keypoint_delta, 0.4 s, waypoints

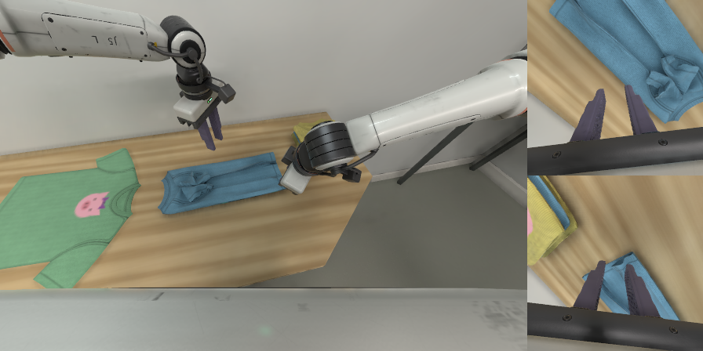R 72 420 308, -11 89 45, -51 34 -79, 33. L -148 368 397, -3 99 12, -39 10 -91, 33. Base. Head 0 54. Camera 1263, 0 81 59, 100 0 0

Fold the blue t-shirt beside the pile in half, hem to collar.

R497504496512506491484492512 L509507507524500493477499502 B500500500 E500500
